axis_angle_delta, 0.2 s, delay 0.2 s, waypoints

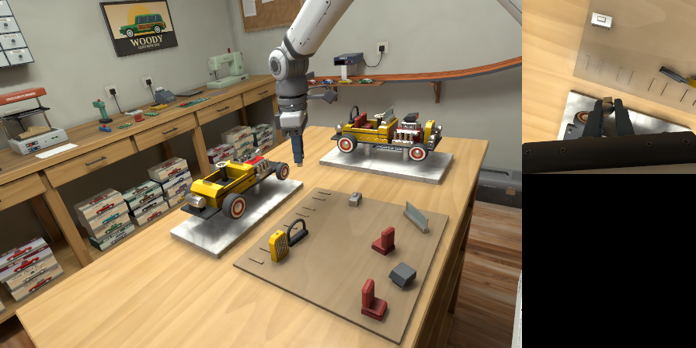R 619 -176 146, 0 0 -100, -41 91 0, 15. Camera 213 403 451, 62 -66 -43, -77 -62 -15

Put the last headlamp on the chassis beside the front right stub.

position: 6.0 -2.7 0.4; rotation: 0.00 -0.01 -1.00 15.5; gripper: 0.0
